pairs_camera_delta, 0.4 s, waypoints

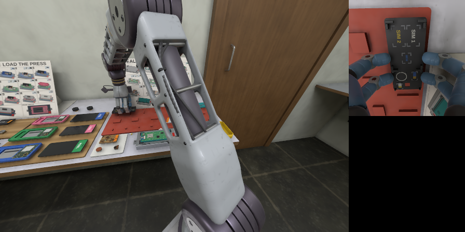R -273 -36 661, 0 83 56, -17 -55 81, 46, tips 18 -31 133, 18 31 132, -18 31 132, -18 -31 132. Base. Head -41 34. Camera 368, 0 -83 -56

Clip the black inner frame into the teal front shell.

position x=+32 y=-2 z=-39 grip=-15 thumb thumb_x=+0 thumb_y=+9 thumb_z=-3 index index_x=+0 index_y=-14 index_z=-5 middle middle_x=+0 middle_y=-14 middle_z=-5 ring ring_x=+0 ring_y=+14 ring_z=-5 | base forward=+0 left=+0 turn_left=+0.0
